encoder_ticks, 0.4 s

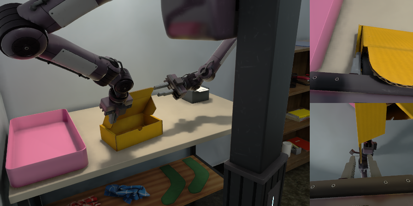R joints 37 54 -100 85 21 55 8, 376 -89 192, 12 99 1, -77 10 -63, 26. L joints 48 53 -101 114 -13 -56 -75, 404 137 121, 51 -7 -85, -9 -100 3, 2. Torso joints 932. Base. Camera -373 616 500, 70 -63 -33, -68 -73 -5
2473,2667,916,3013,2282,2678,2137,26,2591,2647,903,3349,1895,1415,1189,2,932,0,0,2048

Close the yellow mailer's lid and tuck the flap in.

2479,2663,919,3021,2272,2666,2148,26,2590,2645,908,3344,1882,1423,1194,4,932,0,0,2048
